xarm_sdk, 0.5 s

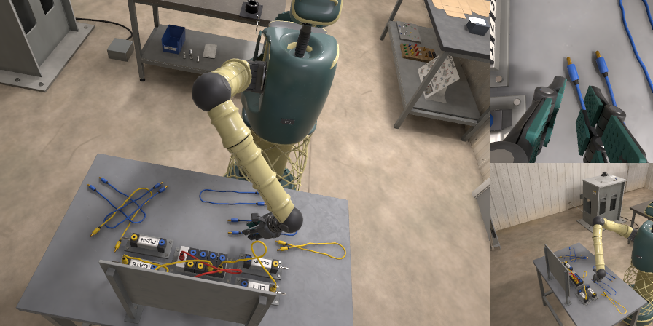R 683 -117 88, -20 -45 -87, -91 42 0, 25. Base. Camera 1301 -243 1299, -61 5 -79, -6 99 11
arm.set_servo_cartesian([682.7, -117.2, 87.9, -179.8, -29.5, -114.6])
arm.set_gripper_position(187)
base.move(0.0, 0.0, 0.0)

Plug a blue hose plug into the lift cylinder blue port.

arm.set_servo_cartesian([660.6, -161.6, 76.2, -179.4, -51.6, -87.6])
arm.set_gripper_position(316)
